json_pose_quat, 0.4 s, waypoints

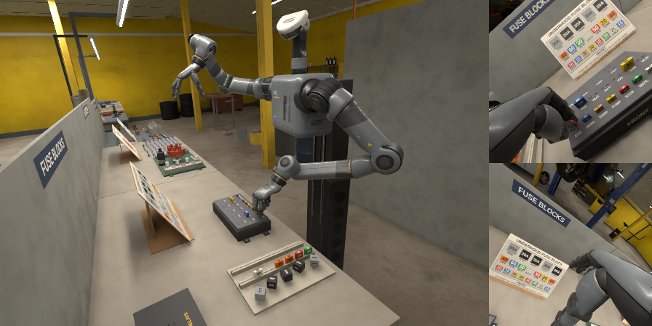R 505 -161 547, 0 0 -100, 100 0 0, 96, tips 17 -13 122, 29 106 123, 6 107 125, -18 107 121. L 298 153 83, 12 1 -99, -98 -16 -12, 0, tips 14 -48 120, 24 -58 125, 6 -51 123, -14 -43 56. Base. Camera 586 1027 626, -24 -91 -33, -96 28 -6
{"right": {"position": [0.505, -0.161, 0.547], "rotation": [0.000, -0.707, -0.707, 0.000], "gripper": 0.096, "thumb": [0.017, -0.013, 0.122], "index": [0.029, 0.106, 0.123], "middle": [0.006, 0.107, 0.125], "ring": [-0.018, 0.107, 0.121]}, "left": {"position": [0.298, 0.153, 0.083], "rotation": [0.043, -0.760, 0.647, -0.042], "gripper": 0.000, "thumb": [0.014, -0.048, 0.120], "index": [0.024, -0.058, 0.125], "middle": [0.006, -0.051, 0.123], "ring": [-0.014, -0.043, 0.056]}, "base": [0.000, 0.000, 0.000]}

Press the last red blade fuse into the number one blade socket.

{"left": {"position": [0.298, 0.153, 0.078], "rotation": [0.043, -0.763, 0.643, -0.041], "thumb": [0.025, -0.086, 0.093], "index": [0.022, -0.030, 0.112], "middle": [0.006, -0.031, 0.110]}}
